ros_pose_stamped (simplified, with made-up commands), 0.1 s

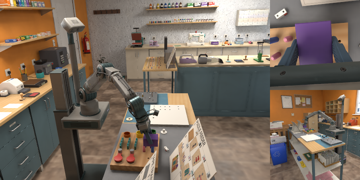R 556 -478 150, 33 -1 -94, -4 -100 0, 58. Base. Camera 593 -1513 814, -10 94 -34, 99 9 -4
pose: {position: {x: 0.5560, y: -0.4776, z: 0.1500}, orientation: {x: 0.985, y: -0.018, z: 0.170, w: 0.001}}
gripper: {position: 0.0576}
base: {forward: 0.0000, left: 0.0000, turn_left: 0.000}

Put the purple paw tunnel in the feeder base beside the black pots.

pose: {position: {x: 0.5456, y: -0.5148, z: 0.1240}, orientation: {x: 0.985, y: -0.021, z: 0.173, w: 0.004}}
gripper: {position: 0.0476}
